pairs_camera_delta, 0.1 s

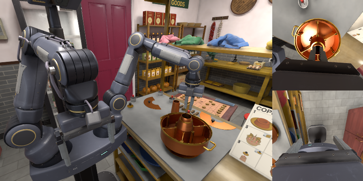R -121 156 361, 1 92 40, -79 24 -56, 110. L 271 83 692, 1 92 39, 86 19 -47, 12. Base. Camera 1458, -1 -92 -40

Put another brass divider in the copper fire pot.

R: position x=+0 y=+0 z=+0 rotation rx=+0.0 ry=+0.0 rz=-0.1 | L: position x=+24 y=-15 z=+48 rotation rx=+0.4 ry=+3.2 rz=+1.3 | base forward=+0 left=+0 turn_left=+0.0
